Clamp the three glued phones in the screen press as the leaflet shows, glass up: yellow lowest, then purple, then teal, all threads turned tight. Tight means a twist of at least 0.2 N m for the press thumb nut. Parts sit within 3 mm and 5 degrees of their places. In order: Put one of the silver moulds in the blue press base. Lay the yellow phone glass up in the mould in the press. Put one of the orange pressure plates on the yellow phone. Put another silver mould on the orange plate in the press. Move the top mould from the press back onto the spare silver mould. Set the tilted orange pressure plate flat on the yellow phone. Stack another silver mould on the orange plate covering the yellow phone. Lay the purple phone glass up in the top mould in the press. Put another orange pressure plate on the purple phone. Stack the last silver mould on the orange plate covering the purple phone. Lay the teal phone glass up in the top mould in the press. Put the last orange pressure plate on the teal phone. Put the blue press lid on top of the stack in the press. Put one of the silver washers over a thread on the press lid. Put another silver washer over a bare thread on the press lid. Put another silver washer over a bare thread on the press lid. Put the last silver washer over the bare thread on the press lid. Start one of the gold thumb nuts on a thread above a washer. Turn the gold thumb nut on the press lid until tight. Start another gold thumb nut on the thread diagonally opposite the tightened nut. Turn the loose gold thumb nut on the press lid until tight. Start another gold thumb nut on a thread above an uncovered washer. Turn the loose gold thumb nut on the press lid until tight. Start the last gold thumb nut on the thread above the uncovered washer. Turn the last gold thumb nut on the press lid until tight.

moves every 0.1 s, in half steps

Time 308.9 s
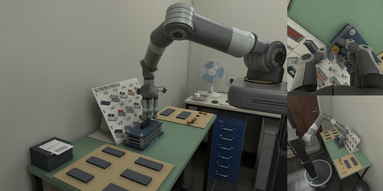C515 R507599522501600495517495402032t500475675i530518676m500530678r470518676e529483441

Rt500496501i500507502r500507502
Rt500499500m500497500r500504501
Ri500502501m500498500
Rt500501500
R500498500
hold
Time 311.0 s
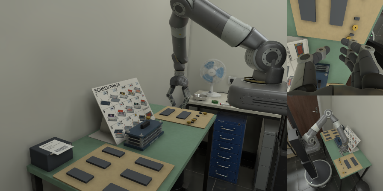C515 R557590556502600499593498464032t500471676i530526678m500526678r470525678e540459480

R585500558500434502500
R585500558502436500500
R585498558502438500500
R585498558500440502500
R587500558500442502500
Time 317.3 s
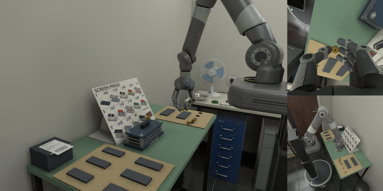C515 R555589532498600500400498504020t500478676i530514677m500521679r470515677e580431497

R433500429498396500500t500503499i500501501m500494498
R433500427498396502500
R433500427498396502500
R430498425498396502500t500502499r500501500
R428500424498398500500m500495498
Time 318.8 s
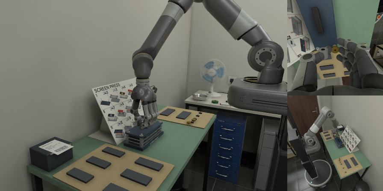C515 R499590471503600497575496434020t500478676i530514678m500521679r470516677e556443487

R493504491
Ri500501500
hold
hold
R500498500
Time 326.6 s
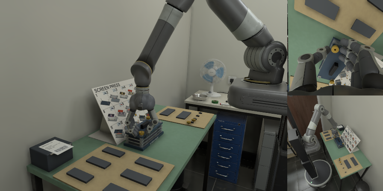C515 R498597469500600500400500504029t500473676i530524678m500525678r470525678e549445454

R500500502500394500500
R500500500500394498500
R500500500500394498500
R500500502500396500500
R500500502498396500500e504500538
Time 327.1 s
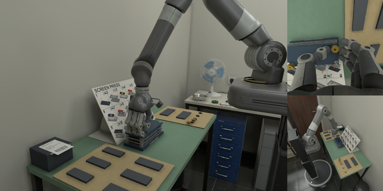C515 R498597470500600500445500416029t500473676i530524678m500525678r470525678e550444466

R502500500498394500500
R500502498500394500500
R500502500500396500500
R500502500500408500500
R500502502500426500500
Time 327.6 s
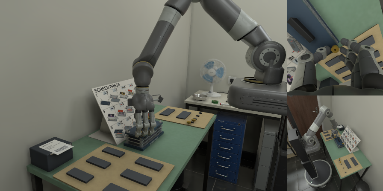C515 R498598469500600500541500409029t500473676i530524678m500525678r470525678e551445477

R500500500500458500500
hold
R502500500500500500500
hold
hold
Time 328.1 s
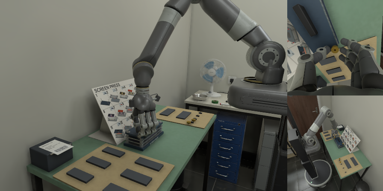C515 R498598469500600500557500418029t500473676i530524678m500525678r470525678e551446479

hold
Rt500505500i500496500m500495500r500495500
hold
Rt500505500i500496500m500495500r500495500
Rt500503499i500499500m500499499r500499499
Rt500510496i500497499m500495498r500496498
Rt500516494i500494498m500492497r500493497
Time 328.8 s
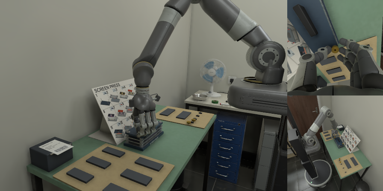C515 R498598470500600500557500418022t500477676i530520678m500522678r470519677e551446479

R500500500500518500500t500514494r500494498
R502498498500550500500t500513495i500495498m500490497r500495499
R502498498500580500500t500511496i500497499
R502498498500600500500i500499500r500499500
R501498496500610500500t500509497
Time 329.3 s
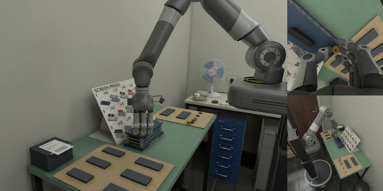C515 R498598470500600500505500400020t500480675i530514675m500523678r470512675e550445474

R501498496500614500500i500501501r500501501e494496448
R499498496500614500500t500508498m500490498
R500500498500612500500i500501501m500491498r500501501
R500500498500612500500t500507498m500492498r500501501
R500500498500612500500t500506498i500502500m500494498r500502500
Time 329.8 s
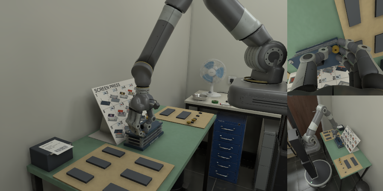C515 R498598470500600499413500450020t500479676i530515677m500522678r470514677e549444461

R498500498502612500500t500505498i500502500r500502500
R498500500502612500500t500503499i500502501m500495499
R498500500500612500500i500502501r500502501e498510446
R500500500500612500500t500505498i500501500m500494498
R500500502500610500500
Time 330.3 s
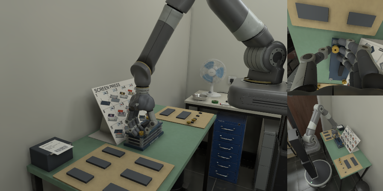C515 R498598469500600500411500545021t500478676i530518677m500522679r470516677e549447447

R500500502500610500500i500499500m500493498r500499500
R500500502502612500500
R500500502502612500500t500506498
R502500500500612500500
R502500502500612500500
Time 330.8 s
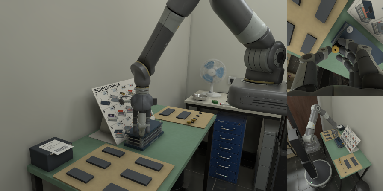C515 R498598469500600500509500600021t500478676i530517677m500522678r470515677e548452433

R502500502500610500500e499532437
R502500500502610500500m500494498
R502500500502612500500t500506499
R502502502500612500500t500505499
R502502502500612500500
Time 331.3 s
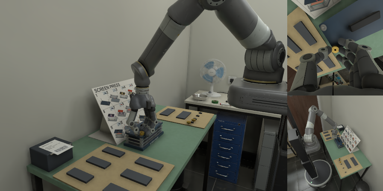C515 R498598470500600500593500538021t500477676i530517677m500521678r470515677e548462417

R502500500500612500500i500501500m500495498r500501500
R502500500500610500500t500504499m500496499
R502502500500608500500
R502500500500600498500i500501500
R502500500500588498500
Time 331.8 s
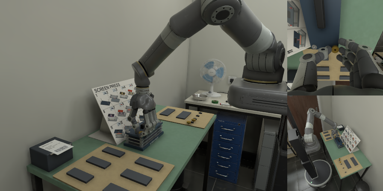C515 R498598470500600500579500439021t500477676i530518677m500522678r470516677e549474405

R502502500500566500500
R502500500500532500500
hold
hold
R500498500500480500500t500503499
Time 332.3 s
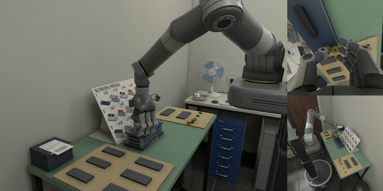C515 R498598470500600500557500418021t500477676i530518677m500521678r470516677e549478402

R500498500500458500500t500501500m500499500
R500498500500428500500t500499500i500501500m500501500r500501500e499472520
R502498500500404500500t500498500i500502500m500502500r500502500
R502498500500394500500t500496500i500504500m500504500r500504500
R500498500500392500500t500496500i500505500m500504500r500505500
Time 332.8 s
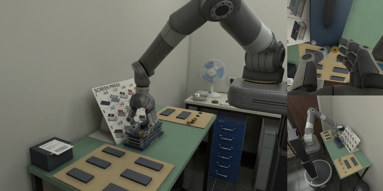C515 R498598469500600500597500477026t500474677i530520677m500523679r470518677e549469409

R500500500500394500500i500503500
R500500500500394500500i500502500m500501499r500504500
R500498500500394500500t500500499i500501500r500504500
R500498500500394500500i500502501m500499500r500503501
R500500500500394500500
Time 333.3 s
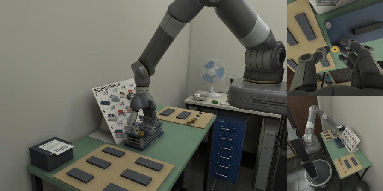C515 R498598469500600500569500572030t500472676i530524678m500526678r470524678e548457423

R500500500500392500500e499472549
R500498500498394500500
R500498500498394498500
R500498502500394500500
R500500502500394500500
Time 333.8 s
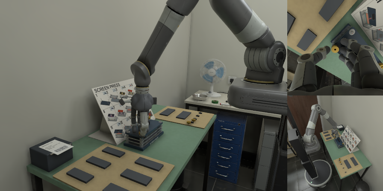C515 R498597469500600500482500598030t500472676i530525678m500525678r470525678e548449438

R502500500500394500500
R500500500500394500500
R500500500500394500500
R500498500500394500500e502492542
R500498502500394498500
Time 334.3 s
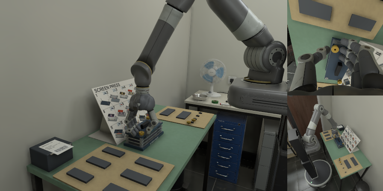C515 R498597470500600500403500525030t500472676i530525678m500525678r470525678e549446451

R500500500500394498500
R500500500498396500500
R502500500498394500500
R502500502500394500500
R500500500500396500500
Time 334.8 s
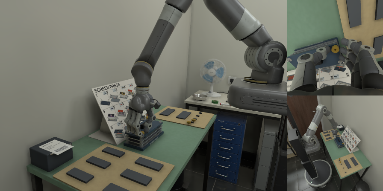C515 R498597470500600500430500429030t500472676i530525678m500525678r470525678e550444464

R500500500500394500500
R500502500500394500500e501504536
R500502500500394500500
R500502500500396500500
R500502502500408500500
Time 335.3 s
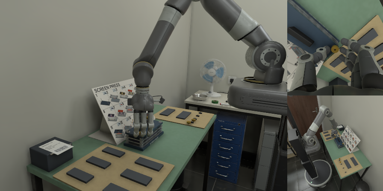C515 R498598469500600500525500403030t500472676i530525678m500525678r470525678e551445475

R500500502500426500500
R500500500500458500500
hold
R500500500500500500500
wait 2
Rt500505500i500494500m500494500r500494500
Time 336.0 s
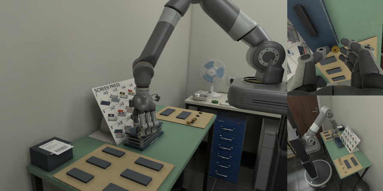C515 R498598470500600500557500418030t500472676i530525678m500525678r470525678e551446479

hold
Rt500505500
Rt500501499i500499499m500498499r500499499
Rt500505498i500498499m500496498r500498499
Rt500509496i500496498m500494497r500496498
R500500500500518500500t500511496i500495498m500493497r500496498
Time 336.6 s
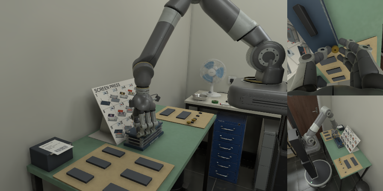C515 R498598470500600500557500418021t500477675i530518677m500521678r470518677e551446479

R500500500500550500500t500511496m500492498r500496499
R502498498500580500500t500511496i500497499m500490497r500497499e497494464
R502498498500600500500
R502500498500610500500i500498500m500489497r500498500
R500498498500612500500t500510497m500490497
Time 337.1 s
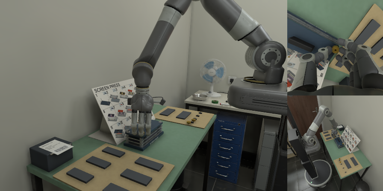C515 R498598470500600500482500402020t500479675i530514676m500522678r470514676e550445471

R500498498500612500500
R500500498500612500500t500509497e497500450
R500500498500612500500t500508497r500501500
R500500498500612500500t500507498i500501501m500491498
R498500500500610500500t500506499i500502501r500502501
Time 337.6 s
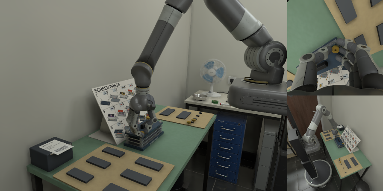C515 R498598469500600500404500470020t500479675i530513676m500522678r470513676e549445458

R498500500500610500500
R500500500502612500500t500505498m500492498
R500500500502612500500t500505498i500502500m500494498r500501500e498512442
R500500500500612500500t500503498r500502500
R500500502500612500500t500503499m500495498
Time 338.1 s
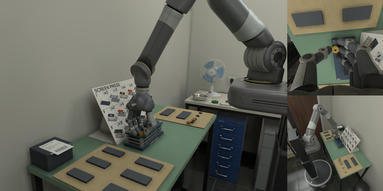C515 R498598469500600500422500563021t500478676i530515677m500522679r470515677e548448444

R500500502500610500500i500501501m500494498
R500500500500610500500t500506498m500493498r500499500e498522442
R502500500500612500500t500507498i500499500
R502500500502612500500
R502500502502612500500m500492498
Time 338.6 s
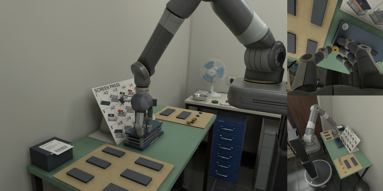C515 R498598469500600500531500595021t500478675i530516677m500522679r470515677e548454429

R502500502500610500500
R502500502500610500500t500506498m500493498
R502502500500612500500t500505498
R502502500500612500500r500501500
R502500500500612500500m500494498e502550447
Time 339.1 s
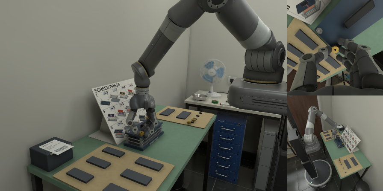C515 R498598470500600500599500517021t500477676i530515677m500521679r470515677e548464415

R502500500500610498500t500505499i500501500
R502500500500608498500
R502500500500600500500t500506498i500500501
R500500500502588500500i500499500
R500502500500566500500i500499500
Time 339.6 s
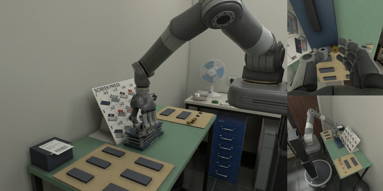C515 R498598470500600500568500427021t500477676i530516678m500521679r470516677e549477403

R500500500500532500500t500505498
R502500500
hold
Rt500505499
hold
Rt500506498r500499500
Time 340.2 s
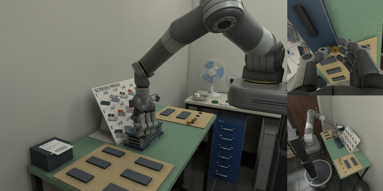C515 R498598470500600500557500418021t500477676i530515677m500521679r470516677e549478402

R500498500500492500500t500503499m500496499
R500498500500474500500t500501500m500499500r500501500
R500496500500448500500t500498500i500502500m500501500r500502500
R500496500500418500500t500497500i500503500m500503500r500504500
R500500500500400500500t500496500i500505500m500504500r500505500
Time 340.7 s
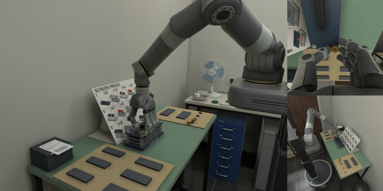C515 R498598469500600500590500456025t500475676i530517677m500523679r470518677e549473406

R500500500500394500500
R500498500500392500500i500504500r500504500
R502498500500394500500i500505501r500503501e498462541
R502500502500394500500m500500499r500503501
R500500502500394500500
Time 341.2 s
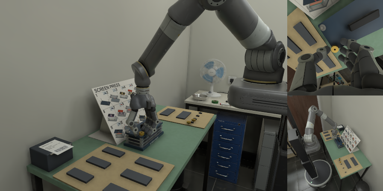C515 R498598469500600500584500555029t500473676i530524678m500525678r470523678e548461418

R500498500500394500500r500502501
R500498500500394500500i500501500
R500500500500394500500r500501500
R500500500500394500500
R500498500500394498500
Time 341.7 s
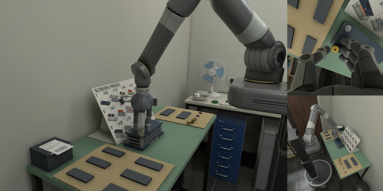C515 R498598469500600500495500600029t500473676i530525678m500525678r470525678e548452433

R500498500500394498500
R500500500498394500500e501482548
R500500502498394500500
R502500502500394500500
R500500500500394500500
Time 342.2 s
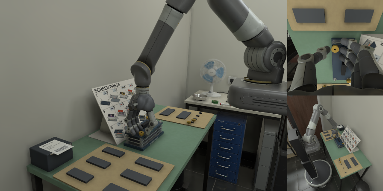C515 R498598470500600500411500546029t500473676i530525678m500525678r470525678e548447446

R500498500500394500500
R500498500500394500500
R502500500500394498500
R500500500500394500500
R500500500500394500500
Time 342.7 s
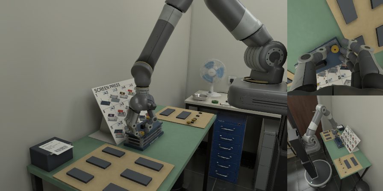C515 R498598469500600500415500447029t500473676i530525678m500525678r470525678e549444459

R502500502500394498500
R500500500500394498500e502502540
R500502500498394500500
R500502500498394500500
R500502502500396500500e501504536
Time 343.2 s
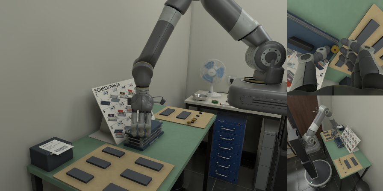C515 R498598470500600500503500400029t500473676i530525678m500525678r470525678e550445472

R500502500500402500500
R500502498500414500500
R500500500500438500500
R500498502500470500500
hold
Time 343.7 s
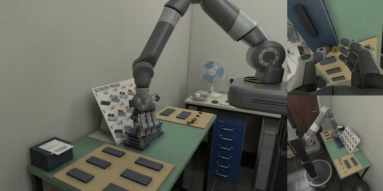C515 R498598470500600500558500419029t500473676i530525678m500525678r470525678e551446479

hold
hold
Rt500504500i500496500m500497500r500497500
Rt500506500i500495500m500495500r500495500
Ri500495500
Rt500502500i500499500m500499500r500499500
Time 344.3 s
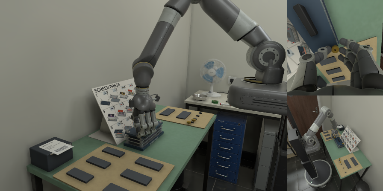C515 R498598470500600500558500418023t500476676i530521678m500522678r470521678e551446479

Rt500507497i500497499m500497499r500498499
Rt500512495i500495498m500494498r500496498
R500500498500504500500r500495498
R502500498500530500500t500511496i500495499m500492498r500496499
R502500498500564500500
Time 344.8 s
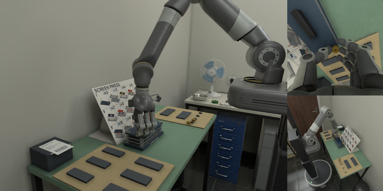C515 R498598470500600500543500410020t500479675i530515676m500522678r470516676e550446478

R502500498500590500500
R501500496500606500500t500509497e495494454
R501500496500612500500t500508498i500501500
R499500496500612500500
R500500498500614500500t500507498m500493498r500501501
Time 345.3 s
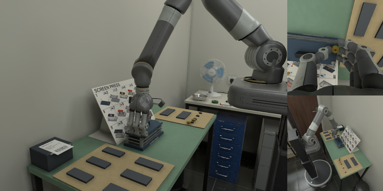C515 R498598470500600500455500411020t500479676i530514676m500522678r470515676e549445467

R500500498500614500500i500501500m500494498
R500500498500612500500t500506498r500501501e496504448
R498500498500612500500i500501500r500501500
R498500498502612500500t500505498m500494498
R498500500502612500500
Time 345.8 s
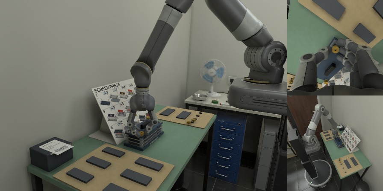C515 R498598469501600500401501511020t500478676i530515676m500522678r470517677e549446454

R498500500500612500500
R500500500500612500500t500506498
R500500502502612500500
R500500502502610500500t500507498r500499500
R500500500500610502500e500520443
